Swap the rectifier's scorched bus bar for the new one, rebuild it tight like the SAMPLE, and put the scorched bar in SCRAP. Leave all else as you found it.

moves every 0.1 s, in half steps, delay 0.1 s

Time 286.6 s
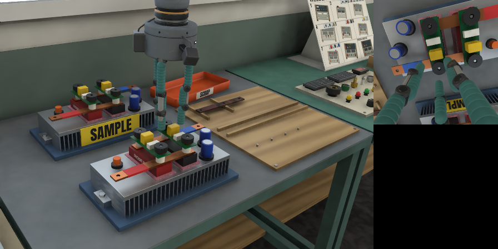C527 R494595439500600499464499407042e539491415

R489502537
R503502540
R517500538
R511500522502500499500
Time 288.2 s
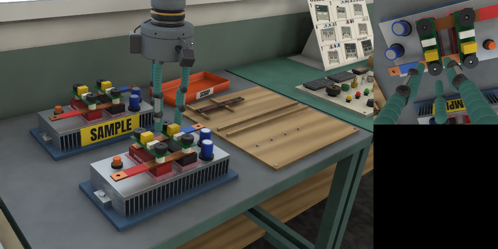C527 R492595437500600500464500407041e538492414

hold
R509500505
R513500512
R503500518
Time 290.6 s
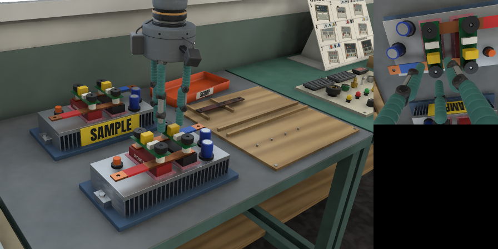C527 R493595436500600500472500404040e538492413

hold
hold
hold
hold
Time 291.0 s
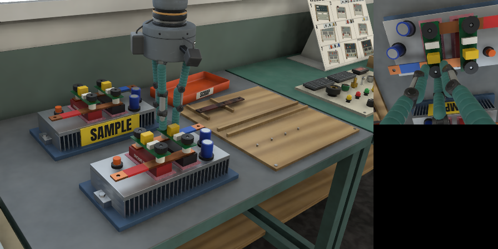C527 R493595436500600500472500404023e538492413

hold
R500500500500506500500
R500500500500516500500
R500500500500522500500
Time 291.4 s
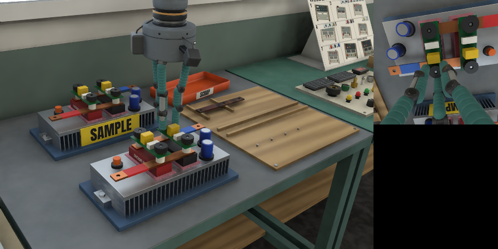C527 R493595436500600500470500405023e538492413

R500500500500524500500
R500500500500518500500
R500500500500510500500
hold
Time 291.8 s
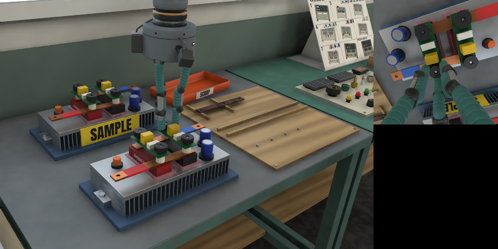C527 R493595436500600500457500410023e539492412

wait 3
R498502501
hold
hold
R498502501500500500510
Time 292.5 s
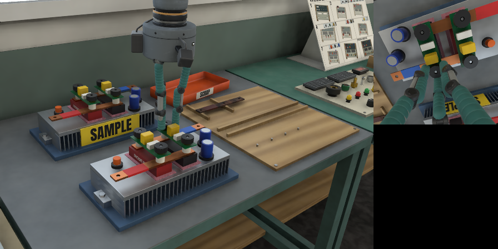C527 R493595436500600500456500410023e538492413

R498502501500500500509
hold
hold
hold
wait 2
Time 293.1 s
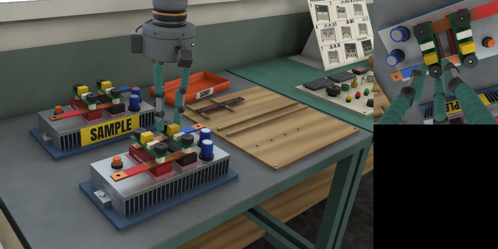C527 R493596436500600500456500410032e538492413

hold
R500500500500490500500
R500500500500472500500
R500500500500468500500
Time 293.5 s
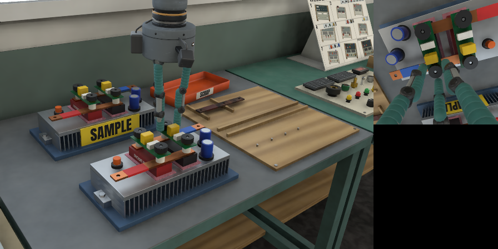C527 R493596436500600500461500408032e538492413

hold
R500500500500496500500
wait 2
R500500500500500500482
hold
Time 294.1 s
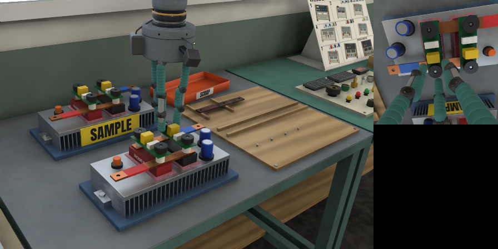C527 R493595436500600500472500404032e538492413

hold
hold
hold
hold
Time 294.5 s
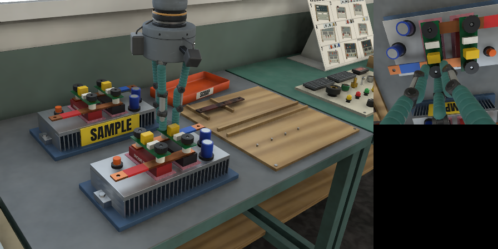C527 R493596436500600500472500404023e538492413

hold
hold
R498500501500506500500
R498500501500514500500
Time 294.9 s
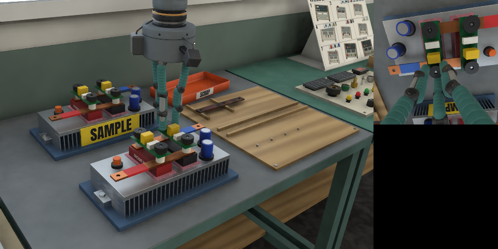C527 R493596436500600500472500404023e538492413

R498500501500522500500
R498500501500526500500
R498500501500520500500
hold
